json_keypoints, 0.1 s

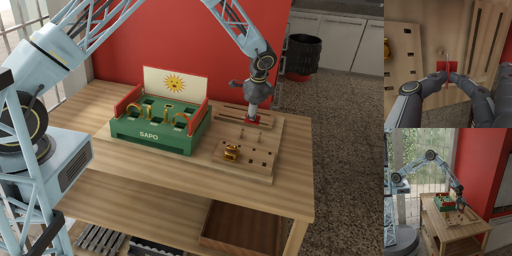R 693 -511 139, 27 -3 -96, 96 -8 27, 0, tips 0 -12 175, 30 109 169, 0 9 177, -30 113 166. Camera -403 -508 777, 81 18 -56, 24 -97 4
{"arm": {"points": [661.1, -507.9, 254.8, 683.3, -510.2, 136.5, 702.5, -511.8, 141.9], "thumb": [0.0, -12.1, 175.2], "index": [30.3, 109.3, 169.4], "middle": [0.0, 8.6, 177.5], "ring": [-30.3, 113.1, 166.1]}}

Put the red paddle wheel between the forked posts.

{"arm": {"points": [659.9, -484.5, 303.5, 678.5, -485.9, 184.5, 697.9, -487.6, 189.3], "thumb": [0.0, -2.2, 171.3], "index": [30.3, 108.7, 170.1], "middle": [0.0, -7.4, 170.4], "ring": [-30.3, 105.1, 171.1]}}
